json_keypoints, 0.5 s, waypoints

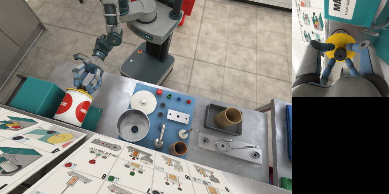R 704 112 235, 94 34 0, -19 54 -82, 52, tips 0 -36 157, 35 0 157, 0 36 157, -35 0 157. Base. Camera 783 501 850, -31 -20 -93, -58 82 2
{"arm": {"points": [591.4, 71.1, 235.0, 711.2, 92.5, 264.7, 697.4, 131.1, 205.5], "thumb": [0.0, -35.6, 157.2], "index": [35.3, 0.0, 157.4], "middle": [0.0, 35.5, 157.0], "ring": [-35.2, 0.0, 157.3]}, "base": [0.0, 0.0, 0.000]}

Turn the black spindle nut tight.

{"arm": {"points": [591.2, 71.1, 235.1, 707.9, 101.1, 251.6, 700.4, 122.4, 219.2], "thumb": [0.0, -15.8, 152.0], "index": [9.1, 0.0, 149.3], "middle": [0.0, 10.6, 149.7], "ring": [-9.4, 0.0, 149.0]}, "base": [-0.2, 0.0, 0.000]}
